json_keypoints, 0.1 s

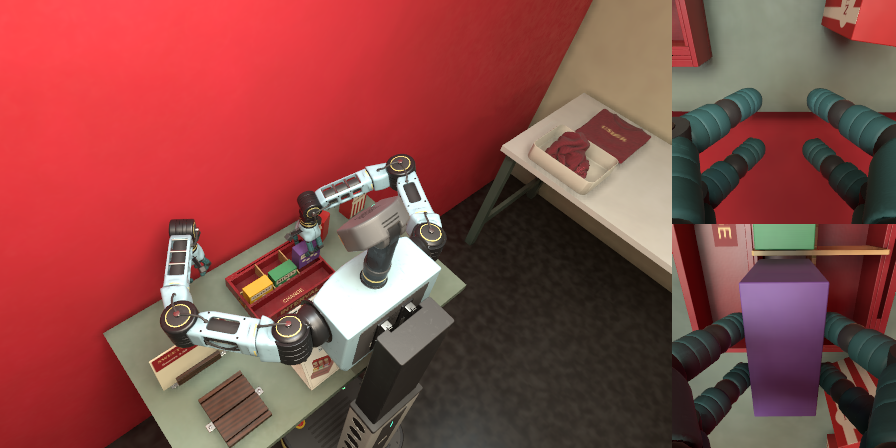R 431 -107 149, 0 0 -100, 100 0 0, 39, tips 19 -27 131, 19 28 131, -19 28 131, -19 -27 131. L 551 261 176, 0 0 -100, 1 100 0, 26, tips 19 21 131, 19 -21 131, -19 -20 131, -19 21 131. Base. Camera -325 562 1548, 43 -45 -78, -64 -76 9
{"right": {"points": [431.4, -107.0, 269.0, 401.7, -106.6, 149.1, 460.5, -106.5, 149.0], "thumb": [18.7, -27.1, 130.7], "index": [18.6, 27.9, 130.8], "middle": [-18.6, 27.9, 130.8], "ring": [-18.6, -27.2, 131.0]}, "left": {"points": [551.3, 260.8, 296.2, 551.2, 283.6, 176.1, 550.9, 237.6, 176.2], "thumb": [18.8, 21.3, 130.8], "index": [18.6, -21.0, 130.9], "middle": [-18.6, -20.4, 131.0], "ring": [-18.6, 20.6, 130.7]}, "base": [0.0, 0.0, 0.000]}

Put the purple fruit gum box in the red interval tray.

{"right": {"points": [431.5, -106.6, 264.5, 409.2, -106.1, 144.6, 453.3, -106.1, 144.5], "thumb": [18.7, -20.0, 129.1], "index": [18.6, 15.8, 128.3], "middle": [-18.6, 15.9, 128.1], "ring": [-18.6, -15.8, 128.4]}, "left": {"points": [551.2, 260.8, 296.2, 551.1, 283.5, 176.2, 550.9, 237.5, 176.3], "index": [18.6, -20.5, 130.7], "middle": [-18.6, -21.4, 130.8], "ring": [-18.6, 21.3, 130.6]}, "base": [-0.2, -0.2, 0.000]}
